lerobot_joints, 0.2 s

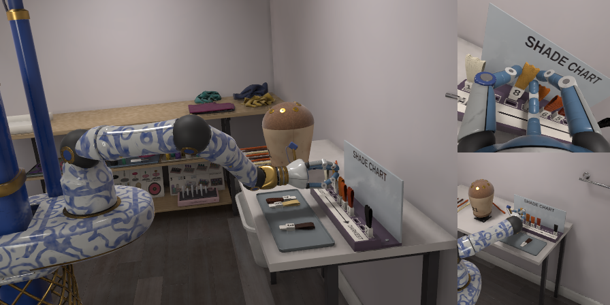R joints 38 78 50 95 -12 -63 47, 783 -38 120, 99 -10 -3, -10 -100 -3, 21, tips 0 -31 147, 10 8 147, -11 6 147. Torso joints 465. Camera 229 -1185 578, 19 94 -29, 97 -22 -8
{"j1.pos": 37.7, "j2.pos": 78.3, "j3.pos": 50.2, "j4.pos": 95.3, "j5.pos": -12.0, "j6.pos": -62.6, "j7.pos": 46.6, "grip.pos": 15, "thumb_x.pos": 0.0, "thumb_y.pos": -30.6, "thumb_z.pos": 147.3, "index_x.pos": 10.2, "index_y.pos": 7.5, "index_z.pos": 146.8, "middle_x.pos": -10.5, "middle_y.pos": 6.3, "middle_z.pos": 147.4, "t1.pos": 465.4}

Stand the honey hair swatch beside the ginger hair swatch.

{"j1.pos": 37.1, "j2.pos": 78.6, "j3.pos": 49.6, "j4.pos": 95.3, "j5.pos": -10.7, "j6.pos": -63.1, "j7.pos": 45.6, "grip.pos": 4, "thumb_x.pos": 0.0, "thumb_y.pos": -26.0, "thumb_z.pos": 146.2, "index_x.pos": 10.5, "index_y.pos": 5.8, "index_z.pos": 146.6, "middle_x.pos": -9.6, "middle_y.pos": 3.2, "middle_z.pos": 146.5, "t1.pos": 465.4}
